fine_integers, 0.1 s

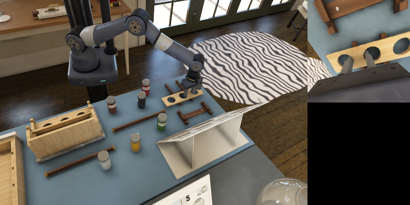R 351 567 23, 0 1 -100, 26 -97 -1, 36. Base. Camera 1051 166 820, -63 18 -75, 21 98 5
35104,56689,2286,-31097,-4036,-67,3601,0,0,0

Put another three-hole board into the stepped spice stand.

35047,56652,2183,-31100,-4031,-62,51,0,-7,0
